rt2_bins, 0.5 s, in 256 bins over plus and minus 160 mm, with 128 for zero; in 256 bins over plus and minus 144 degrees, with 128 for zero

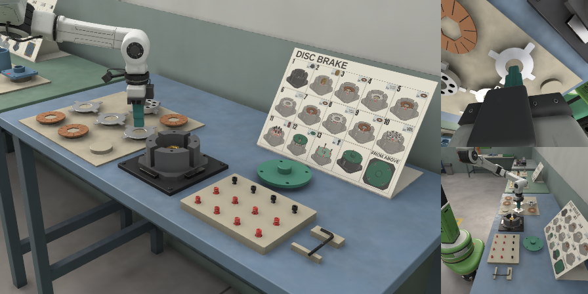R 703 57 44, 0 0 -100, -71 -71 0, 0. Base. Camera -156 -1061 641, 66 61 -43, 69 -73 3

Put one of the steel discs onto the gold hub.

0 128 128 117 128 128 128 255 128 128 128
